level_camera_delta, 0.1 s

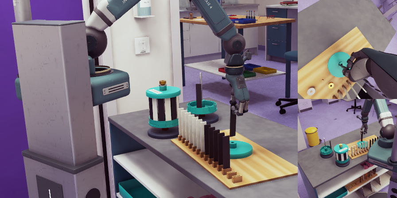R 270 458 1554, -27 80 54, 35 60 -72, 0, tips 18 48 120, 22 56 98, 4 59 103. Base. Camera 628, -2 25 97, 100 6 0

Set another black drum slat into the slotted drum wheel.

R496495565500495500500t501506497i500499500m500499500 B500500500
